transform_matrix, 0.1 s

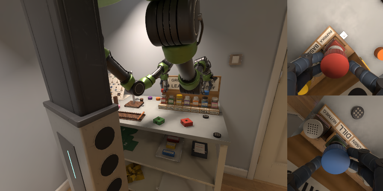R 769 -150 160, 0 0 -100, -91 41 0, 40, tips 0 -29 146, 12 28 147, -12 28 147. L 680 168 161, -1 0 -100, 56 83 0, 40, tips 0 29 145, 12 -28 147, -12 -27 147. Base. Camera -277 -403 478, 73 61 -31, 63 -78 -6
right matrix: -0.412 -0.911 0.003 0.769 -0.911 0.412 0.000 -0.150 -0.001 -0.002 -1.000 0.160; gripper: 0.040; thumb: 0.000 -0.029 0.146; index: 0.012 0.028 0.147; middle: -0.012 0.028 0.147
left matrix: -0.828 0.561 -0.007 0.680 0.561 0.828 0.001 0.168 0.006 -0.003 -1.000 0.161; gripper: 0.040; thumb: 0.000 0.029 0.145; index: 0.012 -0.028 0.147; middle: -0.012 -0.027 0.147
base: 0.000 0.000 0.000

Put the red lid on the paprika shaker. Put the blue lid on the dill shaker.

right matrix: -0.412 -0.911 0.008 0.769 -0.911 0.412 0.002 -0.150 -0.005 -0.007 -1.000 0.143; gripper: 0.025; thumb: 0.000 -0.024 0.145; index: 0.012 0.024 0.146; middle: -0.012 0.024 0.146
left matrix: -0.828 0.561 -0.007 0.680 0.561 0.828 0.001 0.169 0.007 -0.003 -1.000 0.145; gripper: 0.025; thumb: 0.000 0.023 0.144; index: 0.012 -0.023 0.146; middle: -0.012 -0.022 0.146
